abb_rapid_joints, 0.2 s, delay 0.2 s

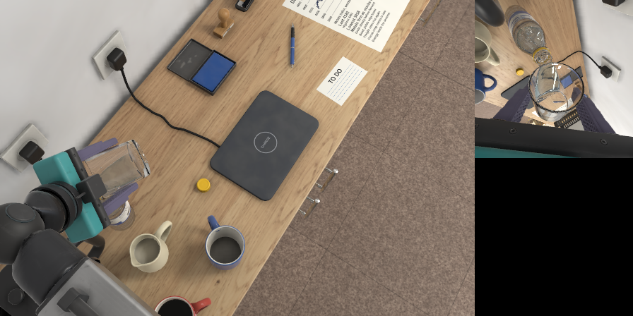R joints -40 90 155 -40 -80 127, 709 340 238, 54 -37 -76, 84 22 49, 77. Torso joints 678. Camera 406 203 978, 35 -9 -93, -20 -98 2
MoveAbsJ [-40.4,90.4,155.4,-39.5,-80.3,127.1], vmax, fine, tool0;
g_MoveTo 76.8;
Set_torso [677.5];

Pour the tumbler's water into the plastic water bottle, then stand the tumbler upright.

MoveAbsJ [-41.2,90.1,157.8,-42.0,-81.1,127.4], vmax, fine, tool0;
g_MoveTo 66.8;
